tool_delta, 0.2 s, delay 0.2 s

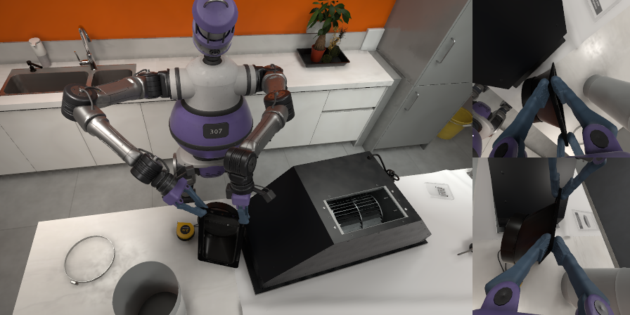R -57 783 442, 77 57 -30, -18 -25 -95, 2. L 73 777 418, 12 95 -27, -19 -25 -95, 2. Camera 1034, 5 76 64, 100 -6 0

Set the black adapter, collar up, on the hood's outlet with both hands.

R499500500500501500498 L500499502500501500528
